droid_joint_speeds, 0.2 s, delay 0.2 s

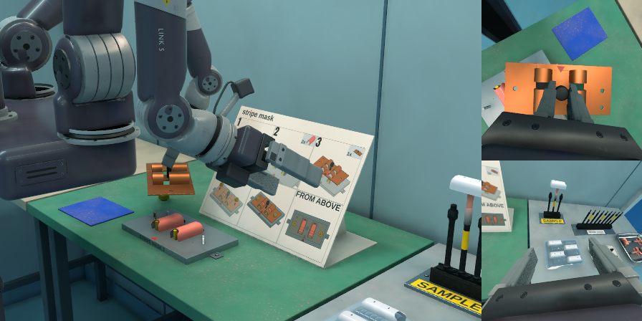R joints 86 7 44 130 -71 -58 152, 259 -431 301, 82 -21 -53, 2 -92 39, 94. L joints -8 47 23 88 -16 47 -13, 390 189 154, -36 25 -90, 56 83 1, 23. Torso joints 836. Base. Camera -299 -1087 595, 55 78 -29, 82 -58 0

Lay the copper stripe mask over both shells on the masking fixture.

[-0.01, 0.00, 0.00, 0.00, 0.01, 0.00, 0.00, 0.00, -0.27, 0.09, 0.09, 0.00, 0.74, -0.20, 0.56, 1.00, 0.000, 0.000, 0.000, 0.00]
